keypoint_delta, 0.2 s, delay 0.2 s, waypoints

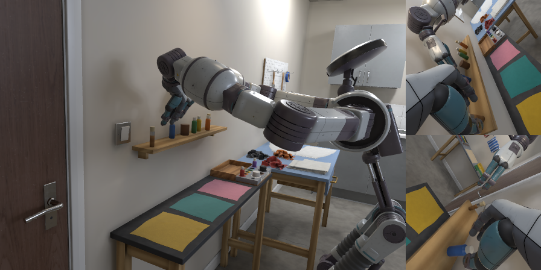R -103 195 1441, -40 90 14, -33 0 -94, 40, tips 22 28 154, 30 88 155, 6 88 155. L -126 181 1191, -35 93 11, -30 0 -95, 38, tips 21 -28 154, 30 -87 155, 6 -87 155. Base. Camera 1437, 1 19 98, 100 -6 0

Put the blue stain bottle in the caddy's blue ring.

R490500498495500496499500505t500500500i500499500m500500500 L501500500501500505498500496t500501500i500500500m500501500 B499500500
